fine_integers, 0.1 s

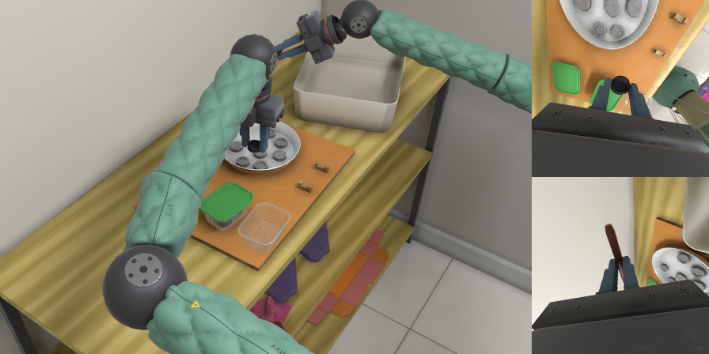R 1038 -239 198, 65 59 -48, -46 -19 -87, 11. L 847 2 158, 1 0 -100, -91 -41 -1, 32. Camera 72 632 972, 56 -48 -67, -65 -76 0
103843,-23941,19839,-18378,10051,-4057,1083,84738,161,15774,-26370,17047,-141,3180

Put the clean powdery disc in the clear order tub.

105776,-27234,22241,-19164,9674,-5303,43,80586,2275,13305,-26135,17383,19,2646
